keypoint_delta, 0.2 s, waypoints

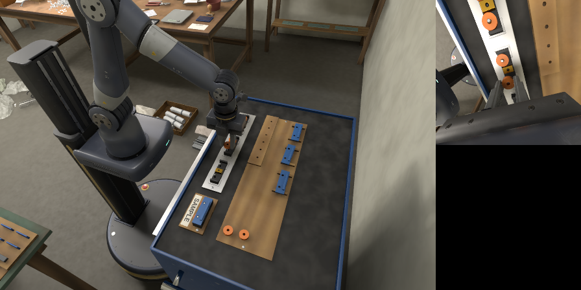R -11 633 575, 0 100 0, 93 0 -38, 25. Base. Camera 678, -5 74 67, 100 7 0

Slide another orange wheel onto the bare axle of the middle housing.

R501500499509501496490501504
